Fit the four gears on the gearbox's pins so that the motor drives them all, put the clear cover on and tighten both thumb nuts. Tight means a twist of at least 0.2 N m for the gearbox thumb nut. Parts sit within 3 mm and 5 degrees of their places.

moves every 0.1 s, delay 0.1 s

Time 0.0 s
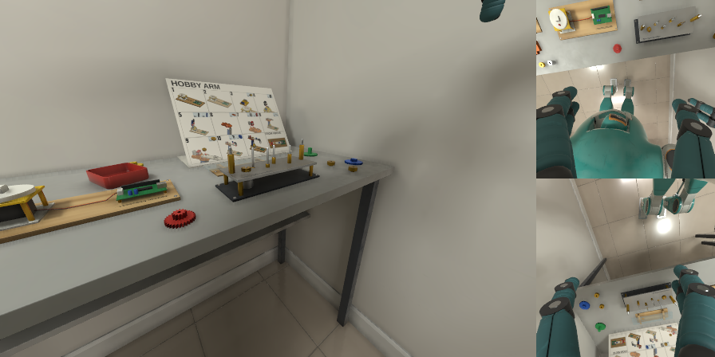C520 R550468305501600500409501458126t500425646i512574647m488574647e618430283 L487443292500600500591500540126t500575645i512426647m488426647e425410257

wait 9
R500501500t500501500i500499500m500499500 L499500500
R500508500t500509500i500491500m500491500 L494503497
R500517500t500512500i500488500m500488500 L488507494
R500529501t500511500i500489500m500489500 L481511490
R500539502t500508499i500490499m500490499 L474514487
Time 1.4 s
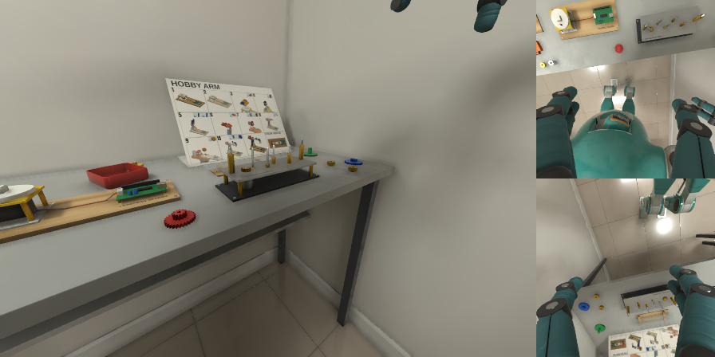C520 R550472305501600500409501458115t500433646i512565647m488565647e619433285 L484445291500600500591500540126t500575645i512426647m488426647e422411256

R497548502t500506500i500489500m500489500 L466518483
R494551503t500506500i500489500m500489500e501530513 L462520481
R490537502t500506500i500488500m500488500e497511509 L471515485
R488519500t500507500i500489496m500489496e493509513 L483509491
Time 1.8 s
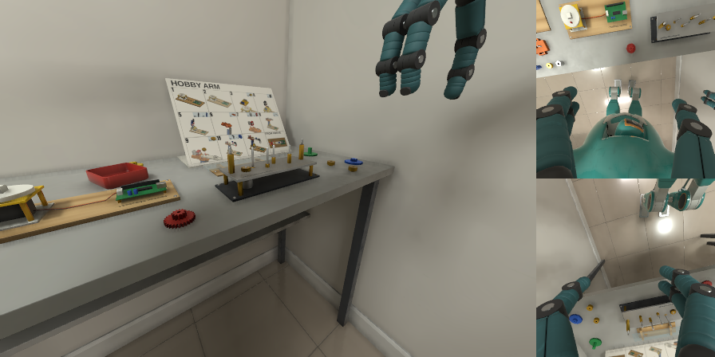C520 R548492306501600500409501459093t500442646i512553647m488553647e620449293 L470452284500600501591499540126t500575645i512426647m488426647e406416249

R488511500t500508500i500489492m500489492e490517518 L488507494
R488511501t500508500i500487485m500487485 L488507494
R488510500t500509497i500488487m500488487 L488506494
R488510499t500509493i500489492m500489492 L488506494499500500500
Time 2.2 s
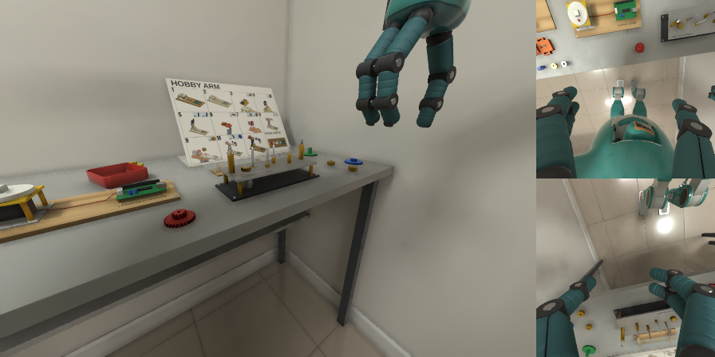C520 R543499307501600501409501459069t500451646i512537639m488537639e616456301 L463456281500600501591499540126t500575645i512426647m488426647e399418246

R487511500t500509490i500490497m500490497 L487507493
R473517500t500513486i500494499m500494499 L477513488e480508482
R456523499t500511490i500495500m500495500e455526535 L465519482e471512470
R446524499500499500500t500508494i500497500m500497500e447515535 L460521480
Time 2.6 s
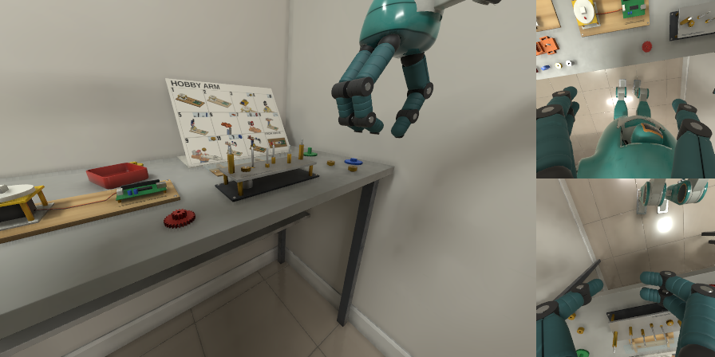C520 R536505307500600500409501459043t500464636i512524631m488524631e607466310 L456460277500600500591500540126t500575645i512426647m488426647e393421240

R445523499t500506498e444512529 L462520481
R445522500t500505500e444509524 L469517484
R445519501t500506500i500499500m500499500e444509518 L476513487
R444518502t500505499i500499499m500499499e445514513 L482510491
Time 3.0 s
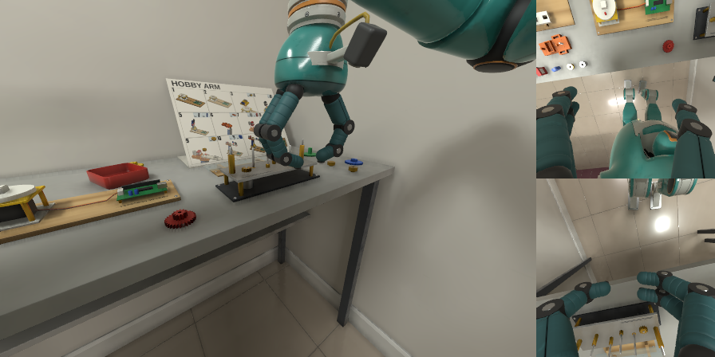C520 R512515307501600500409501458031t500474629i512522631m488522631e582472323 L440469269500600500591499541126t500575645i512426647m488426647e381428226

R443516502t500501500i500499500m500499500 L488506494
R446514502t500501499i500498499m500498499 L494504497
R450511503t500500501i500500501m500500501 L498501499
R459509503
